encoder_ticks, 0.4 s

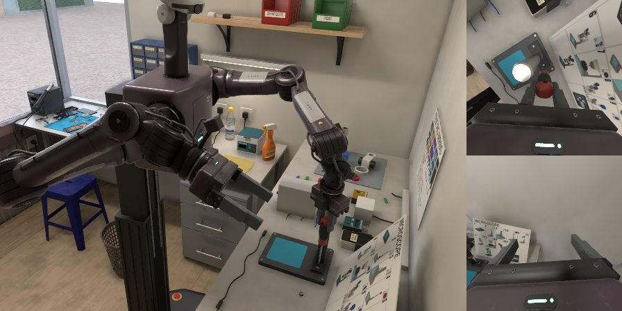R joints 102 129 -62 141 -57 3 -79, 399 -441 527, 90 -6 -42, 2 -98 19, 110. L joints 101 -4 -116 65 -72 20 28, 537 -29 215, 1 5 -100, 75 -66 -2, 31. Torso joints 829. Base. Camera 485 -969 904, -22 86 -46, 96 27 3
3209,3511,1341,3647,1396,2079,1150,110,3200,1997,725,2783,1226,2271,2365,31,829,0,0,2048

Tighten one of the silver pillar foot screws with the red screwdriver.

3209,3512,1338,3648,1398,2078,1148,110,3197,1995,726,2780,1223,2269,2923,22,830,0,0,2048
